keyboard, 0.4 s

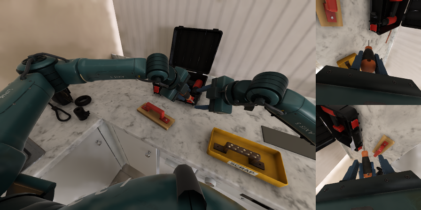R 164 289 347, -38 67 64, -16 63 -76, 58. L 113 293 384, 55 73 40, 53 -68 51, 32. Base. Head 11 43. Camera 515, 0 68 73, 100 0 0

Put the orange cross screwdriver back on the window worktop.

L> d8 f11 s7 k10 q15 l14 x32
